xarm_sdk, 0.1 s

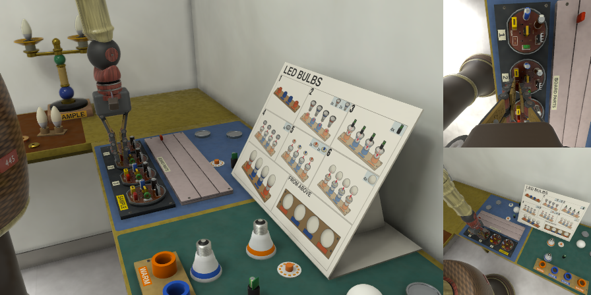R 306 325 835, 0 0 -100, 89 46 0, 7. Base. Camera 735 -705 1286, -13 91 -39, 99 11 -6
arm.set_servo_cartesian([305.6, 324.6, 835.5, 179.9, 0.1, 117.3])
arm.set_gripper_position(46)
base.move(0.0, 0.0, 0.0)

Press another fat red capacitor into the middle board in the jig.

arm.set_servo_cartesian([306.1, 323.5, 828.9, 179.9, 0.1, 118.2])
arm.set_gripper_position(1)
base.move(0.2, 0.0, 0.0)
